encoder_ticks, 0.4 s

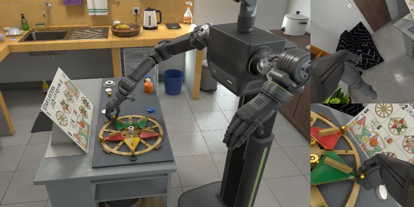R joints 38 58 -65 89 39 -37 40, 535 -324 37, 1 0 -100, 100 9 1, 8, tips 12 28 103, 20 43 103, 5 54 105, -8 36 47, -18 35 43. L joints 56 119 -39 124 105 -61 16, 356 433 426, 0 0 -100, -100 0 0, 81, tips 13 10 103, 18 -89 104, 3 -90 105, -11 -90 102, -24 -88 86. Torso joints 852. Base. Camera 740 825 830, -31 -80 -52, -93 36 0
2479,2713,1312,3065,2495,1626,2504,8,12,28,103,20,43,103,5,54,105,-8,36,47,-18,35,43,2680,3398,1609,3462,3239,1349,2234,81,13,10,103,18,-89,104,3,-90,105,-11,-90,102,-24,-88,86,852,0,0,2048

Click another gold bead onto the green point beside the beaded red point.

2485,2725,1314,3078,2509,1613,2498,13,12,25,104,20,46,103,5,56,106,-9,36,47,-18,35,43,2680,3399,1610,3462,3241,1349,2233,81,13,10,103,18,-89,104,3,-90,105,-11,-90,102,-24,-88,86,852,0,0,2048
